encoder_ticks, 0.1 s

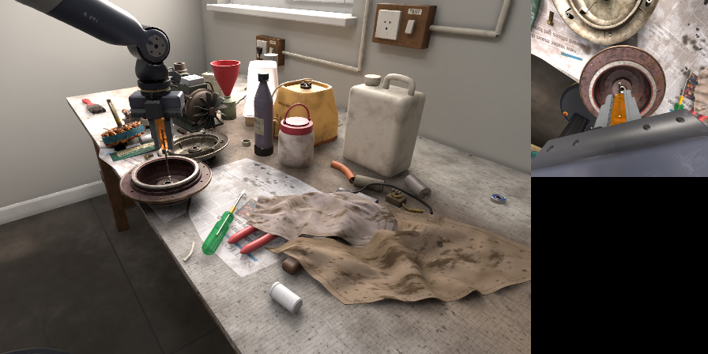R joints -5 50 72 0 58 130, 588 49 128, 0 0 -100, 82 -57 0, 19. Torso joints 505. Base. Camera 356 -702 461, 50 71 -49, 82 -57 0
1989,2619,2866,2051,2706,3521,19,505,0,0,2048

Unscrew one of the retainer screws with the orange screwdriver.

1990,2618,2866,2051,2707,3845,0,505,0,0,2048
